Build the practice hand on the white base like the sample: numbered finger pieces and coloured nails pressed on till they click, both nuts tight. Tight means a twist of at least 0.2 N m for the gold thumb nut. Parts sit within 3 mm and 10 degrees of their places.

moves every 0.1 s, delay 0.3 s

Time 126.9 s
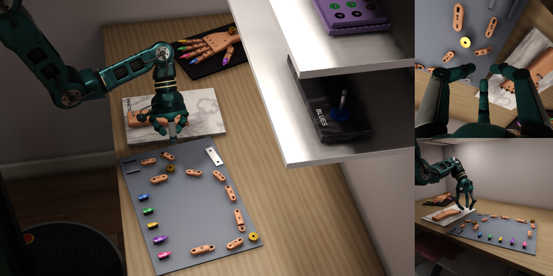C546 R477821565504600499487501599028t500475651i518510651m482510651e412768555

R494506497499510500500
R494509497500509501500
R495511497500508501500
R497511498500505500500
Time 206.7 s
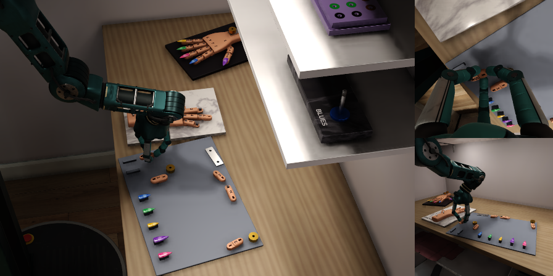C546 R463833557493600498573504432014t500484652i512507652m486508652e418752544

R518468516501508496500i494496497m508493495
R529474526500512499500i494496497m508493495
R537487532500515501500i494496497m508493495
R535496530500514501500i494496497m508493495
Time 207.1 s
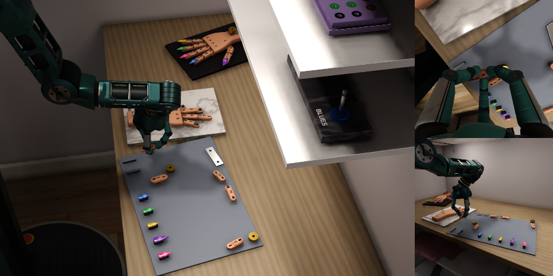C546 R467822560500600500569500428014t500484653i512507652m486508652e414754545

R527499524501511499500i494496497m508493495
R516500514501507498500i494496497m508493495
R505500505i494496497m508493495
Ri494496497m508493495
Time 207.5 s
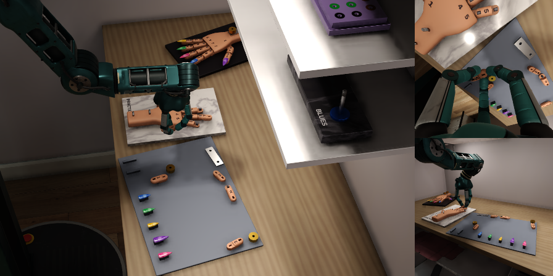C546 R481819572499600499554500416014t500484653i512507652m486508652e426749549

Ri494496497m508493495
Ri494496497m507493495
R501500500i494496497m507493495
Rm507493496
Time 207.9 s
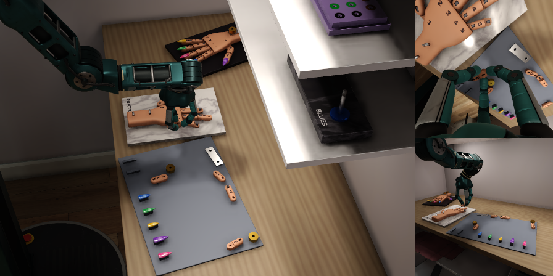C546 R482818574500600500551500414014t500484653i512507652m486508652e427748549

R501500499t500508496i495496497m508493496
Ri495496497m508493496
Ri495496498m508493496
Ri495496498m508492496
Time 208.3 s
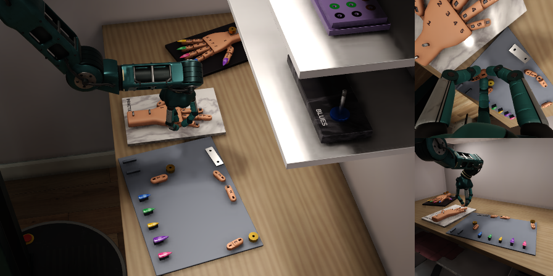C546 R483819574500600500552500414014t500484653i512507652m486508652e427748549

Ri495496498m508492496
R500499500i495496497m508492495
Ri495496497m508492495e499504500
R500499500i495496497m508492495e498509500
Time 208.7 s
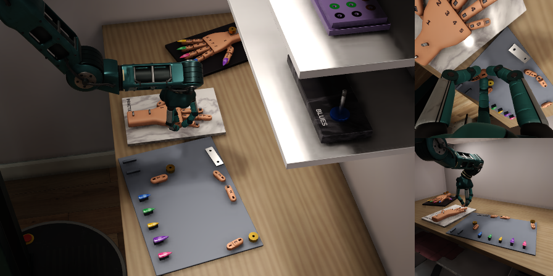C546 R483819573500600500552500414014t500484652i512507652m486508653e428748549

Ri495496497m508492495e498514500
Ri495496497m508492495e498516500
Ri495496497m508492495e498516500
R500500501i495496497m508492495e499514500
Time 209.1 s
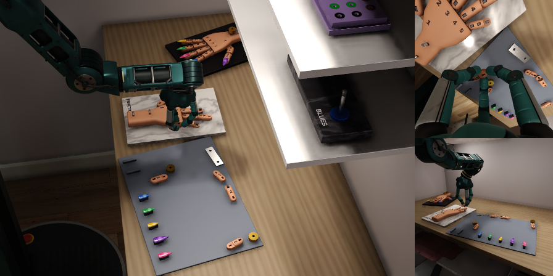C546 R483818573501600500552500414014t500484652i512507652m486508653e427751549

R499501500m508492495e499510500
Ri495496498m508492495e500505500
R500500500i495496498m508492495
Ri495496498m508492495
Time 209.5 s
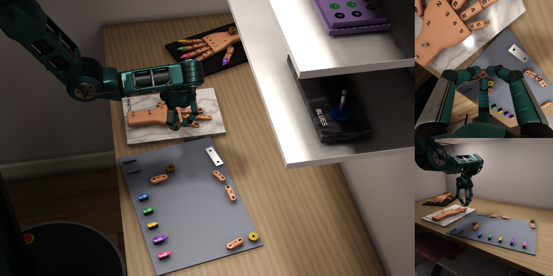C546 R483818574501600500552500414014t500484652i512507652m486508653e426757549

Rt500505498i498498499m505494497
Ri498498499m505494497
R500499500t500506497i498498498m505494496
R502492502500501501500i497497498m505494496
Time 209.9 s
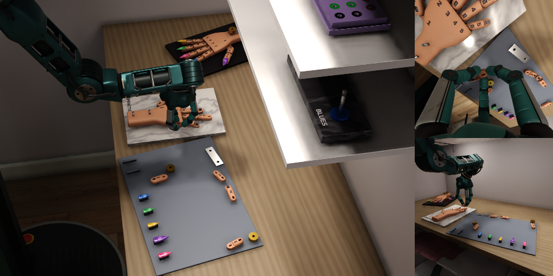C546 R483818574500600500552500414014t500484652i512507653m486508653e426758549

R506484505500503502500i497497498m506494496
R516481513501507504500i497497499m506494497
R526482522502511506500i497498499m506494497
R531489527501513507500i497497499m506494497
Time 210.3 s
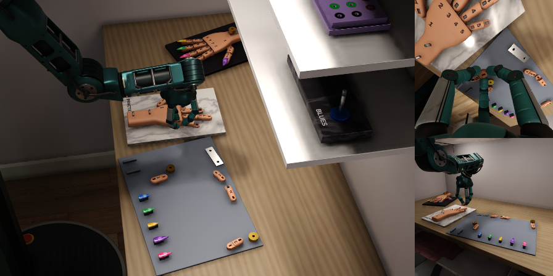C546 R484816574499600500550500414015t500484652i512507652m486508652e427757549

R532496528501513508500t500507497i497497498m507493496
R528499524501511507500i496496498m507493496
R522499518501509505500t500508496i495496497m508492495
R512500510500506502500i495496497m508492495
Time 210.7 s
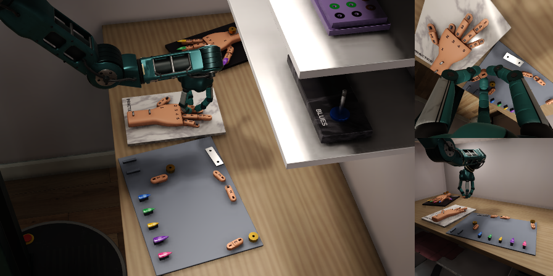C546 R494810584490599502535506407015t500484652i512507653m486508652e439749553

R504500504i495496497m508492495
R499501500500500500500t500507497i495496497m508492495
Ri495496497m508492495
Ri495496498m508492495
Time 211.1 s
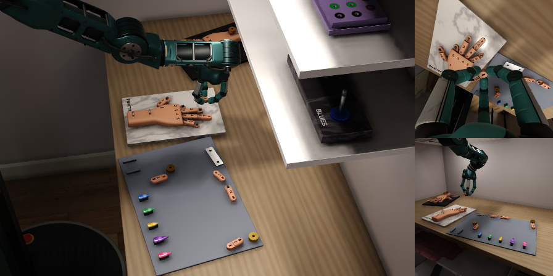C546 R502810590484599504524508403014t500484652i512507652m486508652e454733558

Ri496496497m508492495
Rt500508496i496496497m508492495
Ri495496497m508492495
R499500500i496496498m508492495
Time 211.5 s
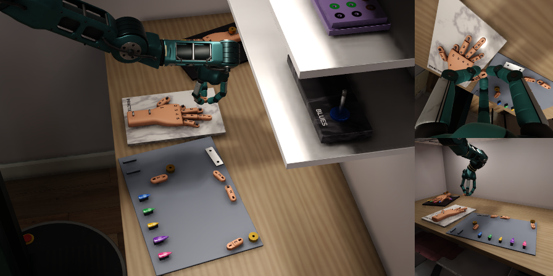C546 R502810590484599504524508403014t500484652i512507653m486508652e455733558

Rt500507497i496496498m507492495
Rt500506498i498498499m506494497
Rt500505498i498498499m505494497
Rt500506497i498498499m505494497
